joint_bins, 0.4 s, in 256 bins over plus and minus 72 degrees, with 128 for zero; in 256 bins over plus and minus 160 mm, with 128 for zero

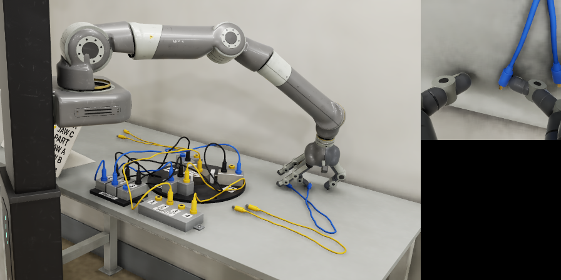R joints 5 82 -23 48 35 63 159, 805 -106 17, 17 27 -95, -81 59 2, 50, tips 0 -39 166, 30 120 161, 0 35 168, -30 121 160. Torso joints 880. Base. Camera -276 -1301 636, 46 84 -30, 88 -47 6

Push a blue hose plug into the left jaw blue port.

127 127 129 131 129 126 128 76 128 130 126 128 128 128 128 126 125 128 123 131 128 128 128 128
